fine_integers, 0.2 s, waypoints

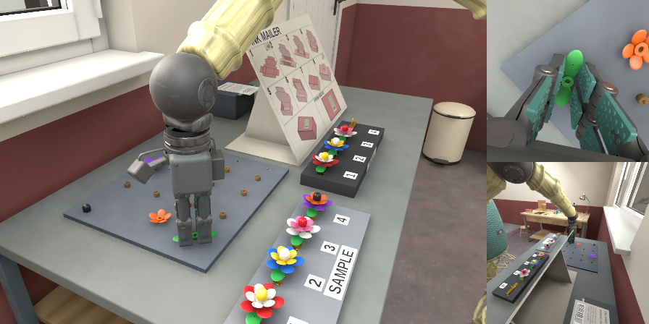R 743 74 27, 0 0 -100, 36 -93 0, 18. Base. Camera 594 529 404, 13 -87 -48, -99 -16 1
74262,7406,2696,-30861,-5815,1,1786,0,0,0

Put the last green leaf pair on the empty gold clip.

74164,7464,3721,-30827,-5810,28,1684,-4,3,1
